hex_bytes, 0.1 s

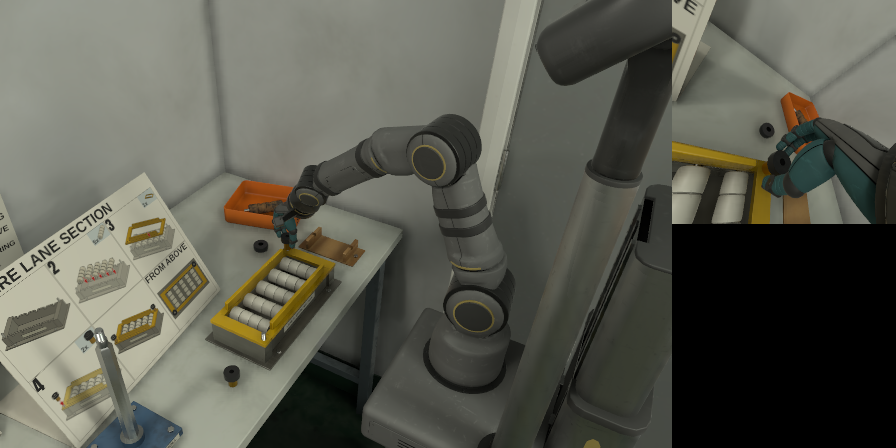R -89 730 969, 1 100 0, -52 1 85, 35, tips 12 15 105, 20 63 105, 6 63 105. Base. Camera 1582, 2 58 82, 100 -3 0

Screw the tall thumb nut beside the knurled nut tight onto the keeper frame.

8047FB8068027FA6A28EB800800800800800800800800800800800800
